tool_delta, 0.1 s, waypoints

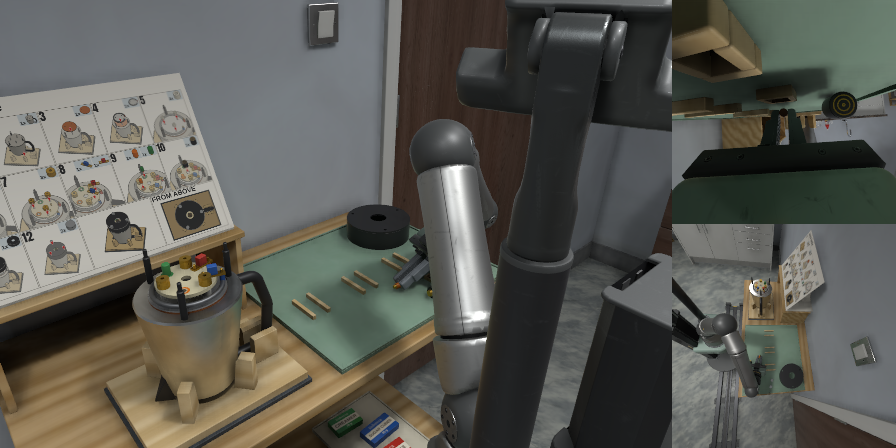R 135 592 911, -75 50 -43, 49 0 -87, 11. Base. Camera 620, 0 45 89, 100 0 0

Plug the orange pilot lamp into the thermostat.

R451504493500500500489 B500499500
